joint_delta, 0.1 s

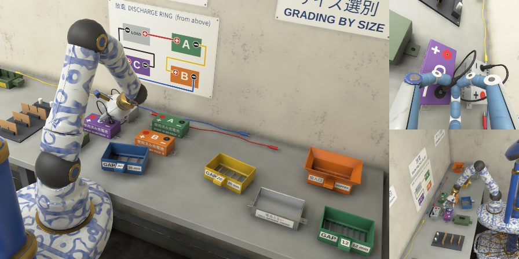R joints 0 22 -3 124 79 45 -57, 501 137 916, 31 68 -67, 95 -26 18, 8, tips 0 -14 131, 8 9 131, -6 7 130. Torso joints 473. Base. Camera -572 -617 1690, 79 30 -54, 39 -92 6

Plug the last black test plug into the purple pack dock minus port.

R502503500501503501494492t500509495i493490493m506493494 B500500500
